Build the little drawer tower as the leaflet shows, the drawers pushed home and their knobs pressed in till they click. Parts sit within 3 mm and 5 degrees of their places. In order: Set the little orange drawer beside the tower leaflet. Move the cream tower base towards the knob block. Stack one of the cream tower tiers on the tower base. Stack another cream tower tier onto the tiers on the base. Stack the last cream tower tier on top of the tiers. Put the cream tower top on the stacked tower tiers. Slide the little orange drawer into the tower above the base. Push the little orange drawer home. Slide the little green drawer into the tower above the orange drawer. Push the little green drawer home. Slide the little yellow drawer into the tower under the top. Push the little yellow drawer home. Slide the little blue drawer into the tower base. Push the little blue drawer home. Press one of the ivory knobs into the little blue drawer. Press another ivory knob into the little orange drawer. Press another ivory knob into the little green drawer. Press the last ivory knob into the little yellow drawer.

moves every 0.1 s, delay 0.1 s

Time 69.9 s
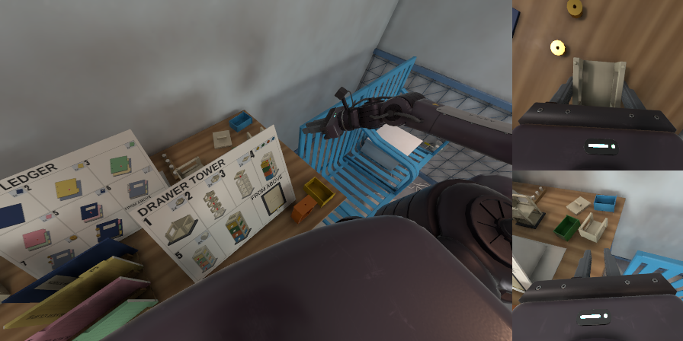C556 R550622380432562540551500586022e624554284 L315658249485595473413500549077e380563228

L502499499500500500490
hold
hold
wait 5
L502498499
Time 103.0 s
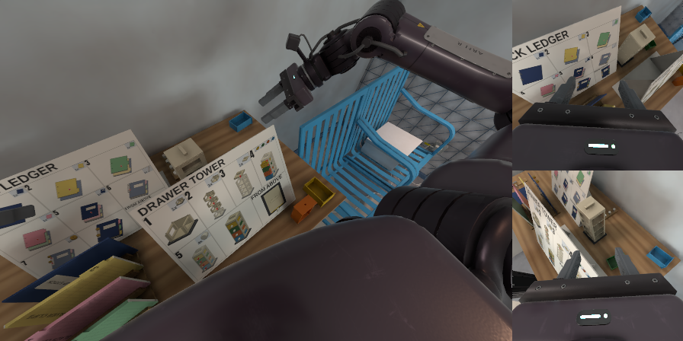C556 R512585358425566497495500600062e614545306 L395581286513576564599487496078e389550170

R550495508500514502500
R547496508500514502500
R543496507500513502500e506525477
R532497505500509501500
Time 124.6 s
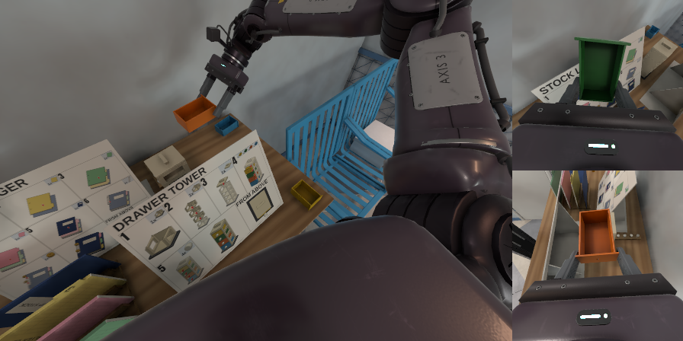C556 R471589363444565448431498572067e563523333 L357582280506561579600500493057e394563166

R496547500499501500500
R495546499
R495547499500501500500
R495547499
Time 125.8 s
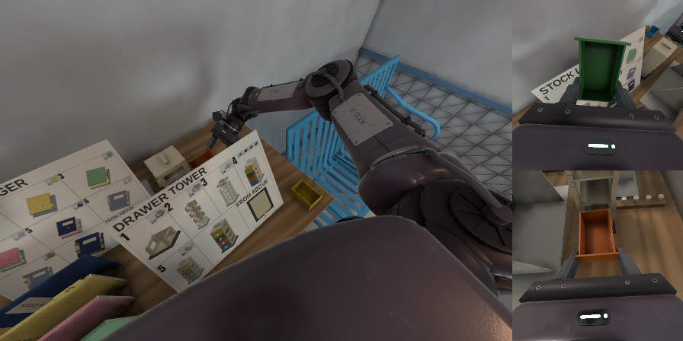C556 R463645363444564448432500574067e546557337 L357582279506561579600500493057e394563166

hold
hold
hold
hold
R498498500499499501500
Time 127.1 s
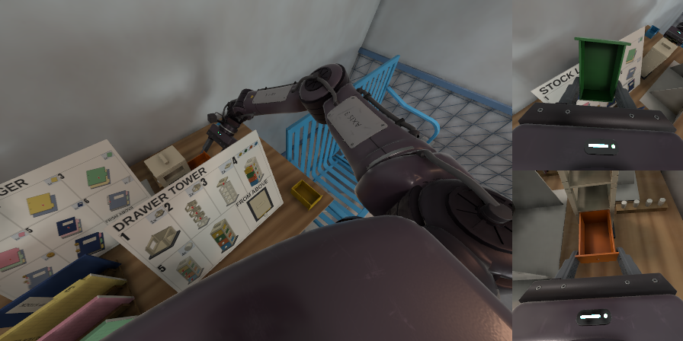C556 R459645361444563447432501573067e542558337 L357582279506561579600500493057e394563166

R496499494
R491499488
R486499484
R483499482
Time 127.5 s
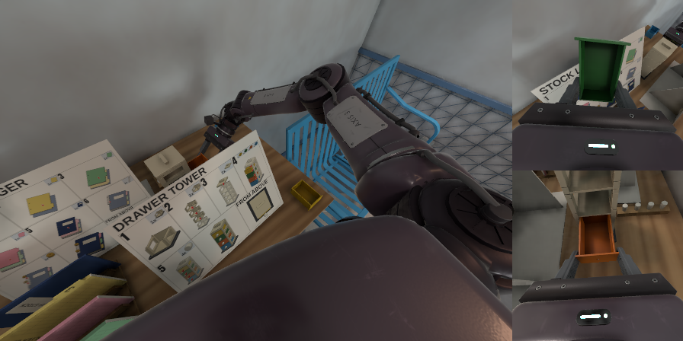C556 R456645358444563447432501573067e542558337 L357582279506561579600500493057e394563166

R483499482
R485500484
R489500488
R493500491500501500514
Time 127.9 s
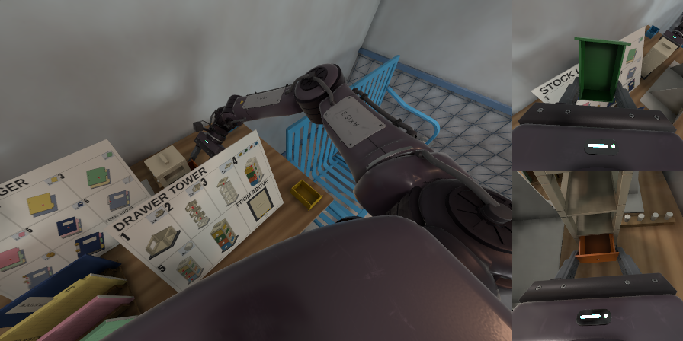C556 R449645352444563447432501573067e540558337 L357582280506561579600500493057e394563167

R497499495500501500509
R500499498
hold
hold
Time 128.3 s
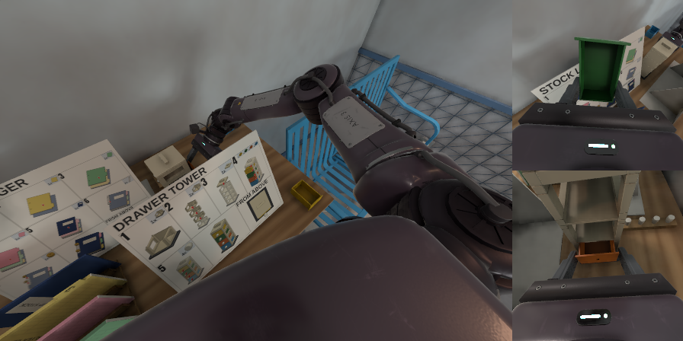C556 R447645349444564447432501574076e539558337 L357582280506561579600500493057e394563167

hold
R502499500
R506500503
R510500507
R511501509
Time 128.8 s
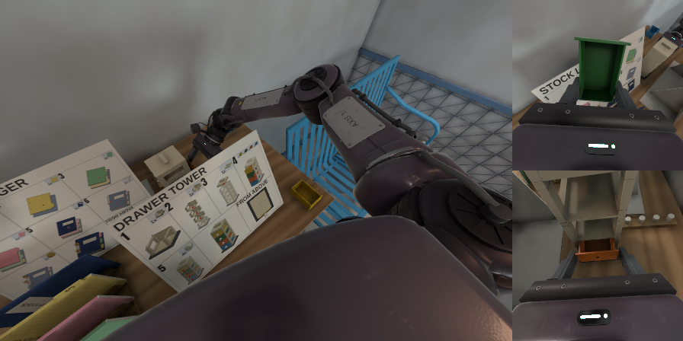C556 R448645350444563447432501574076e540558337 L357582280506561579600500493057e394563167

R510501508
R507500503
hold
hold
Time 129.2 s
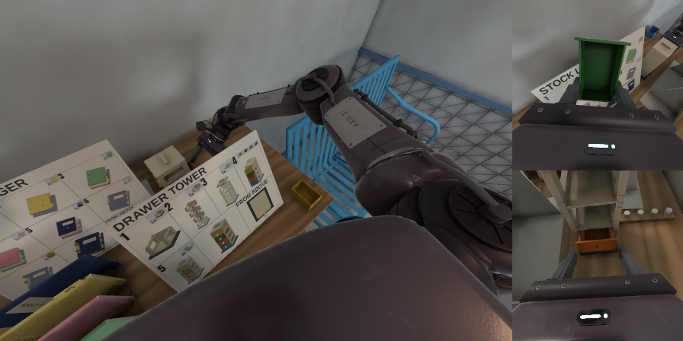C556 R451646353444563447432501574076e541559337 L357582280506561579600500493057e394563166

R501499499500500500470
hold
hold
hold
hold
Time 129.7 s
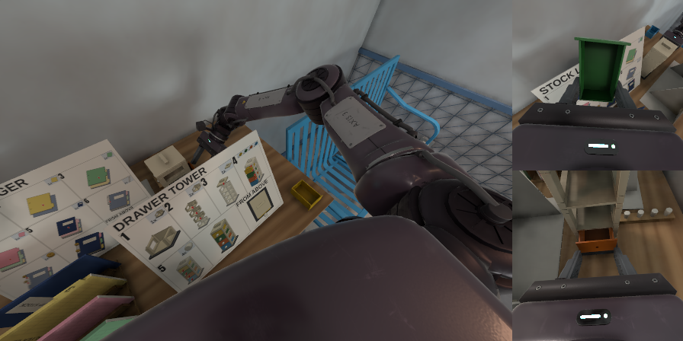C556 R451646353444563447432501574050e541558337 L357582280506561579600500493057e394563166

hold
R501499499
R498499496
R494499493
R493499492
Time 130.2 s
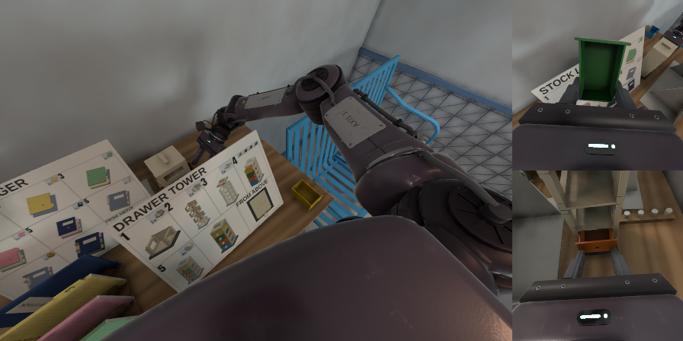C556 R451646352444563447432501574046e540558337 L357582280506561579600500493057e394563166

R494499492
R495499493
R497499495
hold
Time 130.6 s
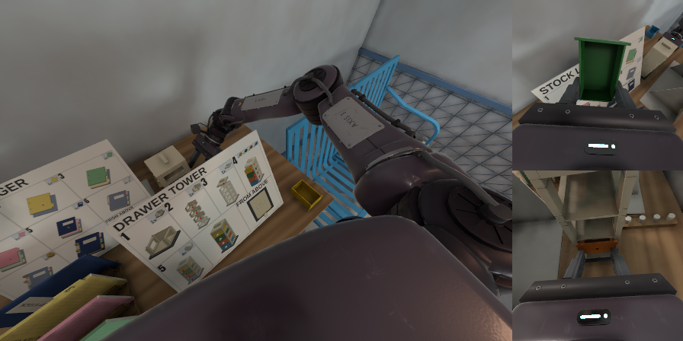C556 R448646350444563447432501574046e539559337 L357582280506561579600500493057e394563167

hold
R507496505 L508499505499502502500
R514492511500500501540 L517500511498504504500
R517483515501500501540 L527500520497507507500
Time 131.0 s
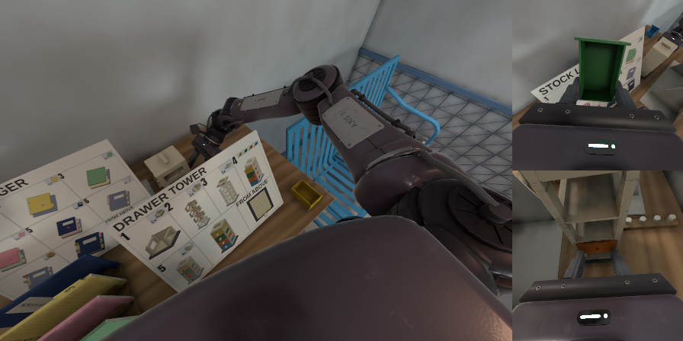C556 R448645350444563447432501573046e540558337 L358582281506562578600501491057e394562167

R516474513502500501540 L536499527496509510500
R509462507504501501540 L541499530496510511500
R503454500505502501540 L542501531495511511500
R499449495507503500534e520469499 L542500531495512511500
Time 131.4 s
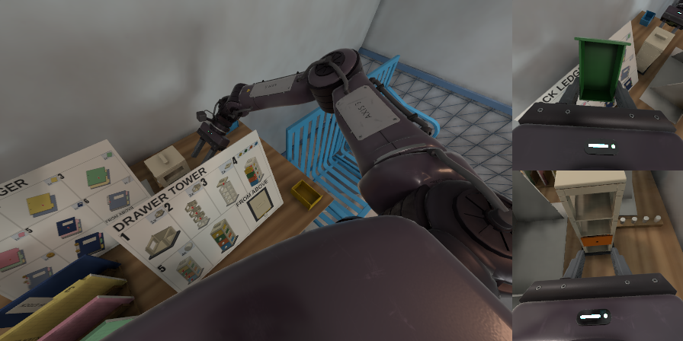C556 R453635355442564450433498574054e547550338 L372583291507567574597513479057e389556171

R498450492508503499500 L543500531495512511500
R497451490509503500500 L543500532496512511500
R496451488509503500500 L543500532496512511500e488465544
R496452487510503499500 L542500532495513510500e491462547
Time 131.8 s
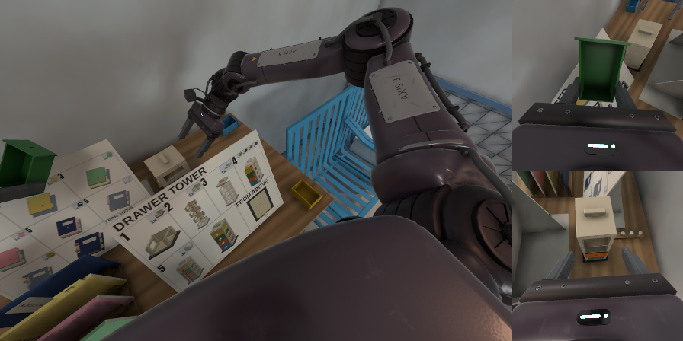C556 R452613352440570461437489576088e557536337 L390583306508574567588527460057e382544185

R496451487511503499500 L542499532495513510500e496462553
R496452487511503499500 L543500532495513510500e501466556
R496452486511503499500 L542499532496513510500e507469557
R496452486511503499500 L540500530496512509500
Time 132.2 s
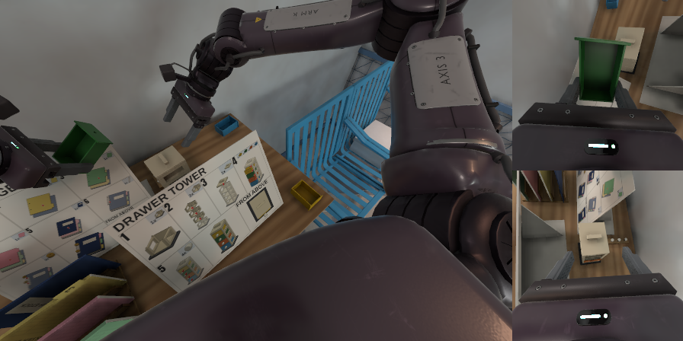C556 R449592347440576476440477577088e562522333 L408584320508580559573535442057e381528207

R496451486510503499500 L536499527496511508500
R496454486510503498500 L527499520497509506500
R496458487510503499500 L518499512499506504500
R496468490507502499500 L509499504500503502500
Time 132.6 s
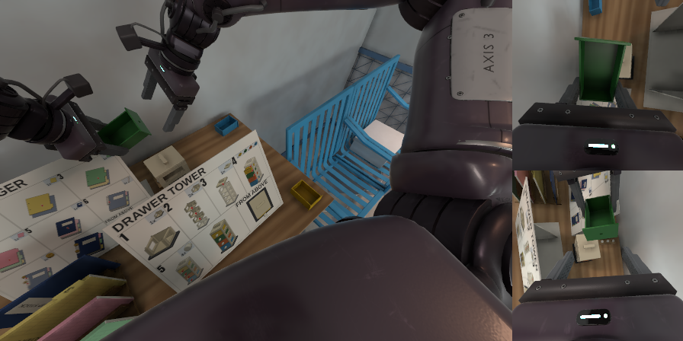C556 R447571341441580491443466575088e563510326 L423584332507585553558539428057e386519228

R497478493505501499500
R499489496
hold
hold
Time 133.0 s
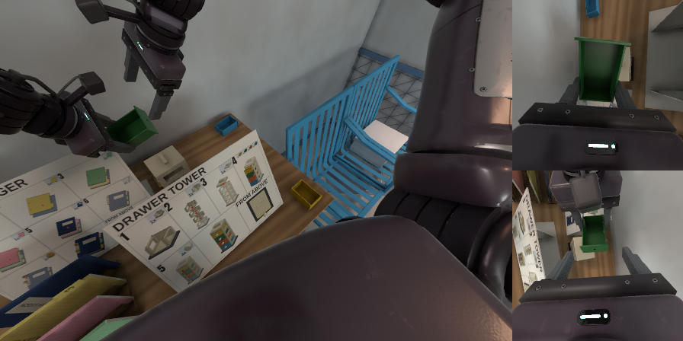C556 R446561339441581499445461573088e563505323 L426584333507585552555540427057e387518231

R501499500
R500500499 L501499499
R497508499
R494516500500501500500
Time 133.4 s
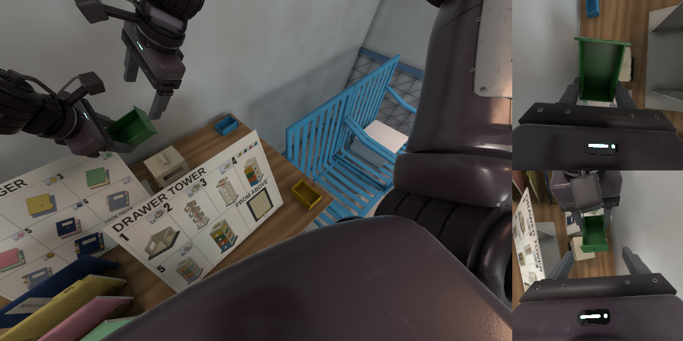C556 R445561338441581499445461573088e562505323 L426584333507585552555540427057e387518230

R491524500
R489528501
R490525501501500501500
R492520500
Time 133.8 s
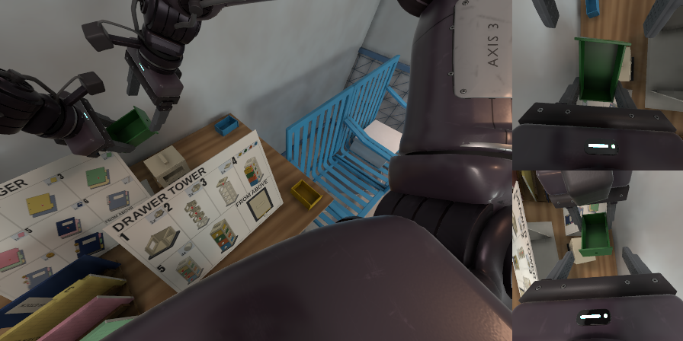C556 R441571339441581499445461574088e558508326 L426584333507585552555540427057e387518230

R494515499
R496511499
R499506500
hold
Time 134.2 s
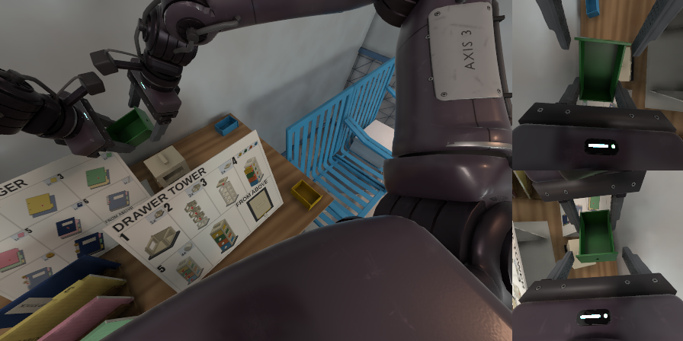C556 R438578339441581500445460573088e554511328 L426584333507585552555540427057e387518230

hold
R501499499500500501460
R501499499500500501460
R501499499500500500460
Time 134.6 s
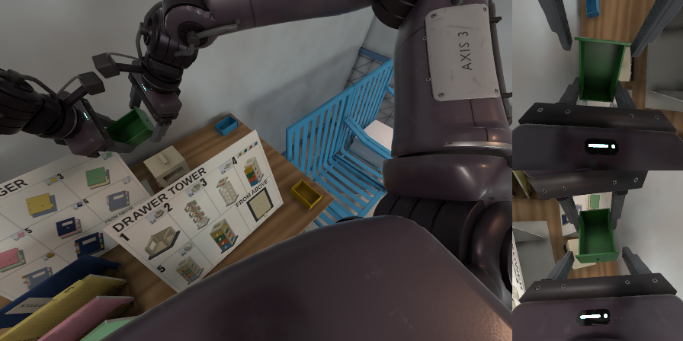C556 R438579340440580500446460574088e555511328 L426584333507585552555540427057e387518230

hold
R501499499500500500460
R501499499500500500460
R501499499500500500490
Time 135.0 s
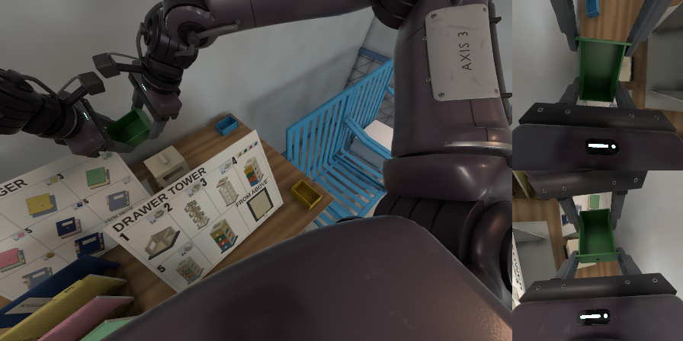C556 R438579340441580500446460574067e555512328 L426584333507585552555540427057e387518230

R501499499500500500490
R501499499500500500490
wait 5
L501499499500500500521
hold
hold
hold
hold
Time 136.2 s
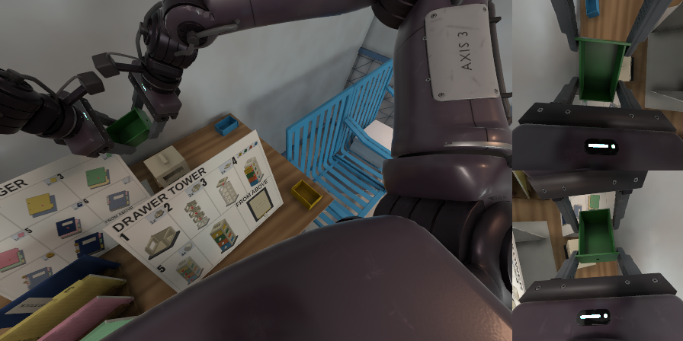C556 R438579340441581500445460574067e554511328 L426584333507585552555540427075e387518230

hold
L500496497
L499488493
L497479489
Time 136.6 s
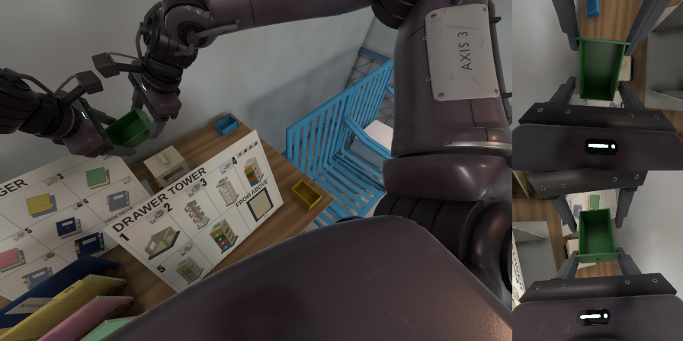C556 R438579340441581500445460574067e554511328 L425583332507585552555540427078e387518230

L496471485
L496471484e501491485
L497477487
L498486492
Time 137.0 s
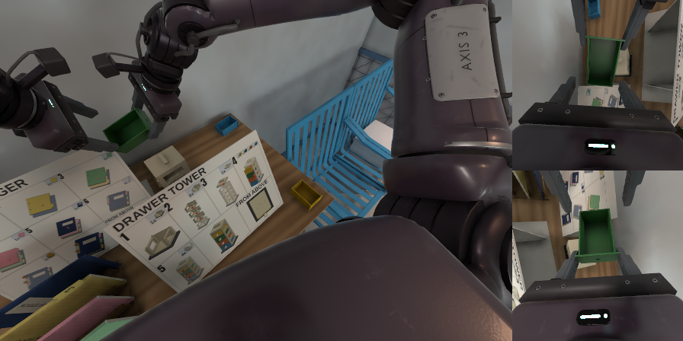C556 R438579340441580500445460574067e554512328 L423572327507585552555540427078e387515223

hold
hold
hold
hold
